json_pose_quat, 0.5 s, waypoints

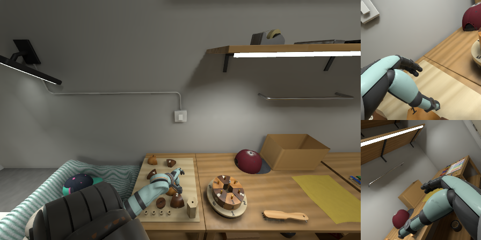R 319 -273 1076, 49 87 -2, 87 -49 6, 81, tips 13 -10 103, 18 89 104, 3 90 105. L 355 378 917, 35 -15 -93, -80 -56 -21, 68, tips 13 0 105, 18 -82 105, 3 -79 105. Base. Head 46 28. Camera 62 66 1539, 60 64 -48, 72 -69 -1
{"right": {"position": [0.319, -0.273, 1.076], "rotation": [0.334, -0.605, -0.380, -0.616], "gripper": 0.081, "thumb": [0.013, -0.010, 0.103], "index": [0.018, 0.089, 0.104], "middle": [0.003, 0.090, 0.105]}, "left": {"position": [0.355, 0.378, 0.917], "rotation": [0.018, -0.862, 0.469, -0.191], "gripper": 0.068, "thumb": [0.013, 0.000, 0.105], "index": [0.018, -0.082, 0.105], "middle": [0.003, -0.079, 0.105]}, "base": [0.000, 0.000, 0.000], "head": [0.809, 0.489]}

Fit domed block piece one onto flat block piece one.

{"right": {"position": [0.319, -0.274, 1.076], "rotation": [0.334, -0.605, -0.379, -0.615]}, "left": {"position": [0.316, 0.419, 0.887], "rotation": [0.021, -0.914, 0.353, -0.199], "gripper": 0.066, "thumb": [0.013, 0.001, 0.105], "index": [0.018, -0.079, 0.105], "middle": [0.003, -0.080, 0.105]}, "head": [0.808, 0.488]}
